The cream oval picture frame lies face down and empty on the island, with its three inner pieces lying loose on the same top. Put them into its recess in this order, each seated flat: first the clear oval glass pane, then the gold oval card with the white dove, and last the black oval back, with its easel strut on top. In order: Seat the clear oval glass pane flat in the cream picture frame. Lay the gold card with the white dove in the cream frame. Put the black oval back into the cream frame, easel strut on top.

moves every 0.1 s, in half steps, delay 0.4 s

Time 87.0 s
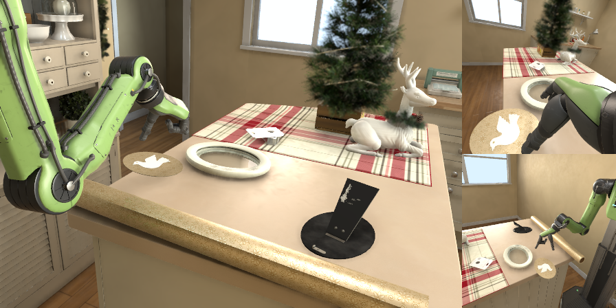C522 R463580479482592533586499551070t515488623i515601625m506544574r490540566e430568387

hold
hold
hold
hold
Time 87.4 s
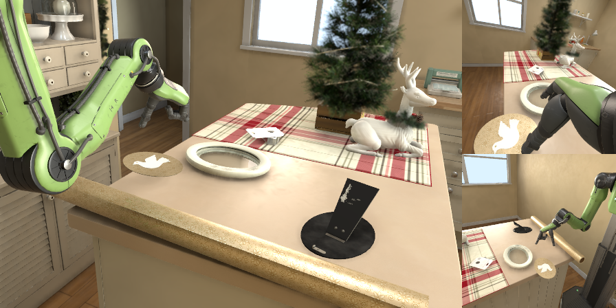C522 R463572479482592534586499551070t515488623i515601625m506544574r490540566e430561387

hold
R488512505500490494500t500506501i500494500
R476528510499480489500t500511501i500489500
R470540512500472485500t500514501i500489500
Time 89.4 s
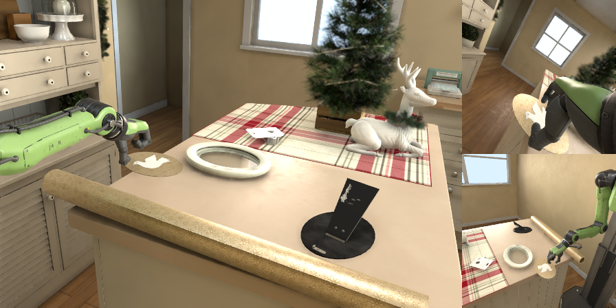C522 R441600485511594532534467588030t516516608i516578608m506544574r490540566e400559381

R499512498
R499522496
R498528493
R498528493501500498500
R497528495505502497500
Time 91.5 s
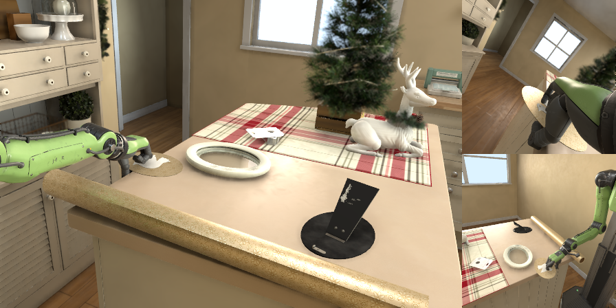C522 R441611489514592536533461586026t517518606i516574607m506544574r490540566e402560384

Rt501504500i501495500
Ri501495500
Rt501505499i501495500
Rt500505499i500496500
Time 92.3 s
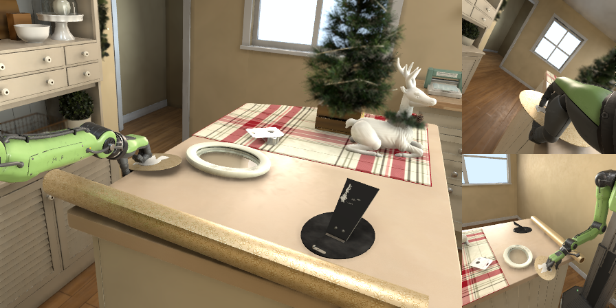C522 R441611490514592537533461586015t517524607i518564607m506544574r490540566e402560384

Rt501507498i500496501
Rt501507498i500496501
Rt501508498i500496501
R498496499t502508497i501496501
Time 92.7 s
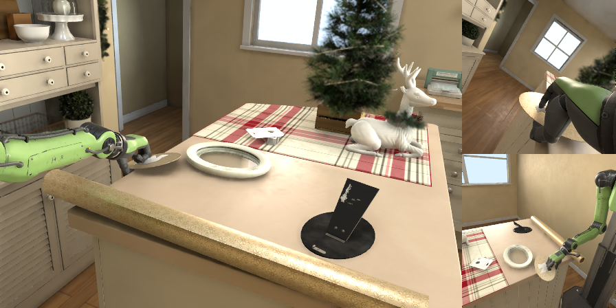C522 R441611490514592537533461586012t516526608i518561607m506544574r490540566e402560384

R494490498500500500500t502508497i500496501
R497482497502500499500t502508497i500496501
R501476498507502498500t502508497i500496501
R507470498511504497500t502508497i500496500
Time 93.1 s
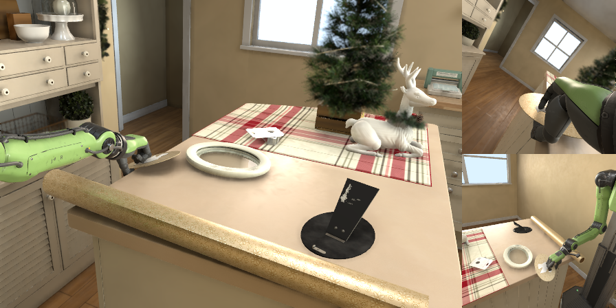C522 R440611490514592537533461586009t515527609i518558607m506544574r490540566e402560384

R511464499516506496500t502505496i500499499r500500499
R517460499520506495500t502506496i500497498m500500497r500500497
R521460500523506494500
R522464496525506493500t501504498i500497499m500500497r500500497
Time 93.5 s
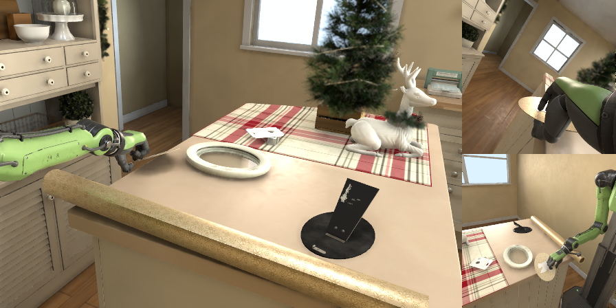C522 R440607490515591539532458585006t515529609i519556608m506544574r490540566e400559383

R520470495525506493500m500500497r500500497
R512482495516504494500i500498499m500500497
R504494499507502498500t500503500i500498500m500500497r500500497
R500500500i500497500m500500497r500501497
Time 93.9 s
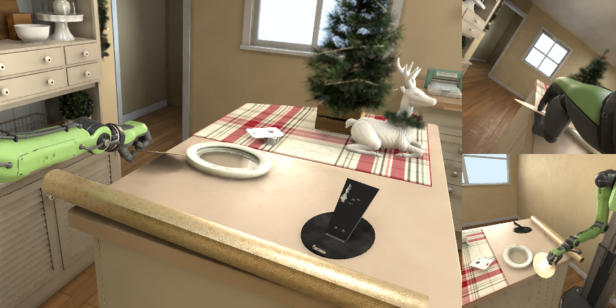C522 R443599490520584550534446577000t517534606i519554607m506544572r490540564e399559380

Rm500500497
R500496500t501504498i501496498m500501498
R502480501495500505500t501509495i502492495r500501499
R503460503488500511500t502513493i503488492m500501499
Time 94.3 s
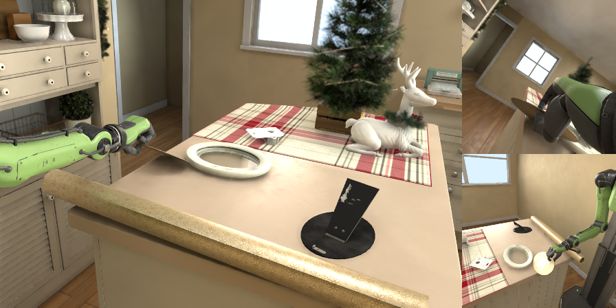C522 R446595489524577560534436569000t518536605i519552606m506544568r490540561e400559377

R501442502488500511500m500500498r500501498
R505436504492500506500t501513493m500500498r500501498
R524440511503500497500t501514493i503489492
R548448520516500488500
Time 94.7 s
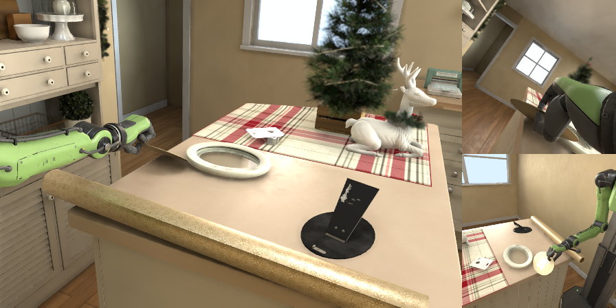C522 R446593490523578559534437570000t518536606i519551607m506544565r490541558e400559377

R573466521524500482500
R592486514526500480500
R603504504525498484500
R605516495524496490500
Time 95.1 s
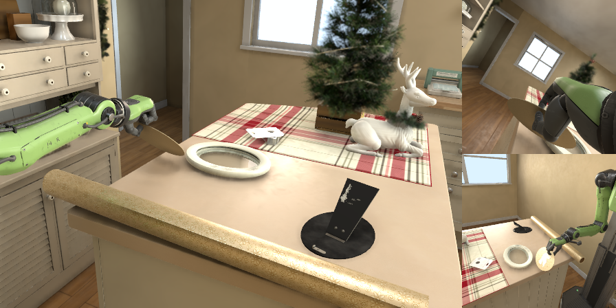C522 R448581490520581555537442572000t518537606i519550607m506545563r490543556e402559379

R604514492523496494500
R602506494521496498500
R590502497517496499500
R573504500515498500500
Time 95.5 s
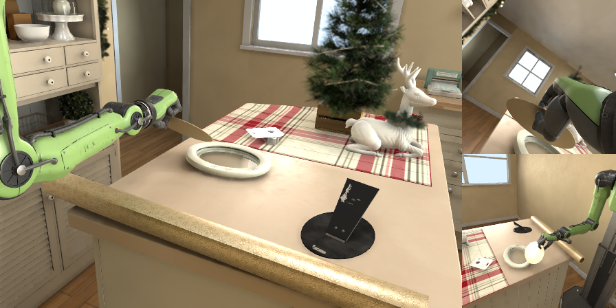C522 R466577494529567568528426561000t518537606i519550607m507545563r490543556e420560378

R544518506510500501500
R518530511508502500500
R503526511
hold
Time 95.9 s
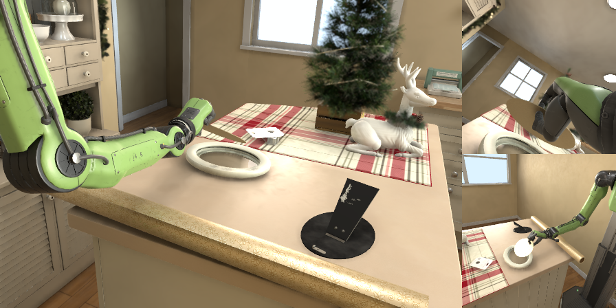C522 R487578492528555578525417550000t518537606i519550607m507545563r490543556e439557378

hold
hold
R500508500495502496500
R501516502491504493500
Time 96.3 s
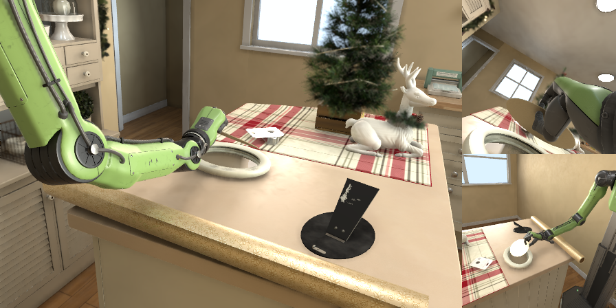C522 R493582493528550582525414544000t518537606i519550607m507545563r490543556e442556383

R503520505492504491500
R503520505492504491500
R504520507t501513493i503488491
R504520507499502498500
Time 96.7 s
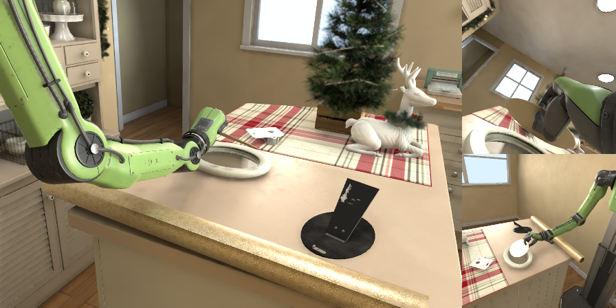C522 R493583494529551581525414545000t518537606i519550607m507545563r490543556e442556384

R506518508
R506518508502502501500
R504520507503502503500
R503518505
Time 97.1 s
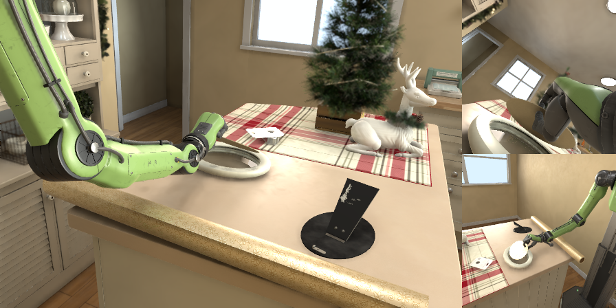C522 R494588495533554577521416549000t518537606i519550607m507545563r490543556e441556386

R502512501
hold
hold
hold
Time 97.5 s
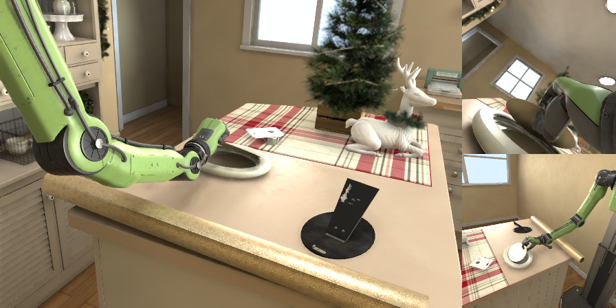C522 R495592496534553578522415548000t518537606i519550607m507545563r490543556e441556391

hold
hold
Rt500507497i501493496
R499500502t501500500i500499500
R498502506489502503500t500498500i500501500
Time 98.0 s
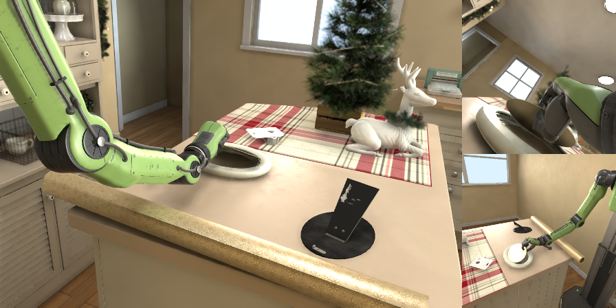C522 R495593496534552578523415547000t518537606i519550607m507545563r490543556e442556392

R496502507477504506500t500497500i499503500
R498502506472506511500t499496500i499504500
R501502504471508513500t500492500i498511500m500499503r500499502
R503502503473508515500t499490501i497514500m500500506r500499505
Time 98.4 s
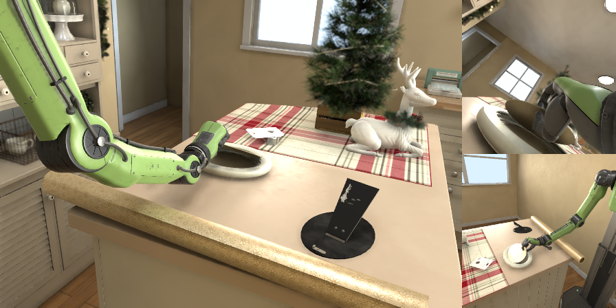C522 R495593497534553578523415548000t518537607i520550608m507545563r490543556e442556392

R503502503473508515500i498511500m500500506r500499505
R503502503473510515500t499497499m500500506r500499506
R501502504473510515500t500499499m500499505r500499505
R501504502473510515500m500499504r500499504
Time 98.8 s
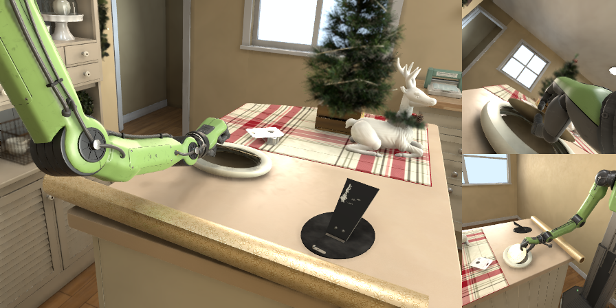C522 R495594497533570564532428562006t518530607i519558608m506544565r490542557e441557390

R501506502472510517500
R503504503474512518500
R504504501477510516500m500500501
R502502501485506510500
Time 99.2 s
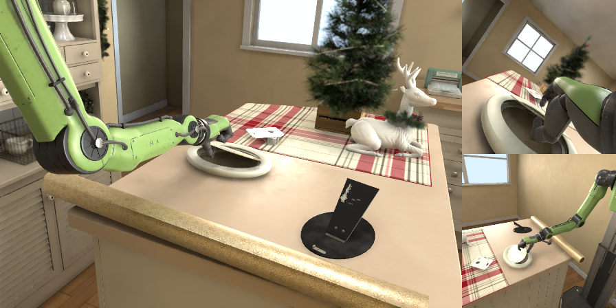C522 R496596497527585545544448573015t517525606i517566608m507543573r490541565e441556392

R500500500493502504500
hold
hold
R499494498t499494500i499506500
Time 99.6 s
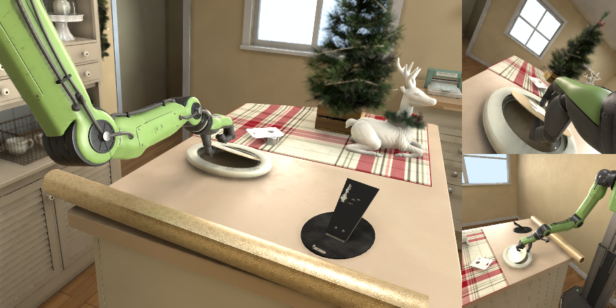C522 R496597497520593530554464576015t517524606i517566608m507543574r490540566e442555397

R495490495t498487506i498514502
R494492492t498484513i498517512
R494496492t499485516i499512512
R491500489t500490511
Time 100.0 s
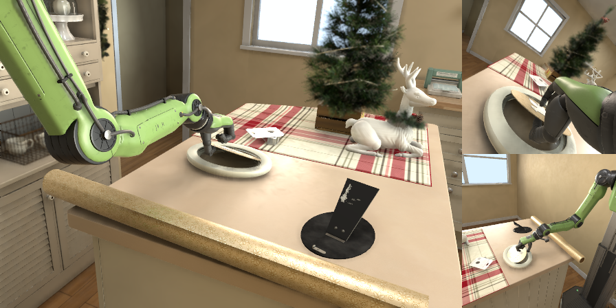C522 R496597497520594528554466577016t517524606i517567608m507543574r490540566e442555398

R489502487i500504503
R487502482500498500500t500500501
R483502480t499503497i500502501
R478506475500498500500
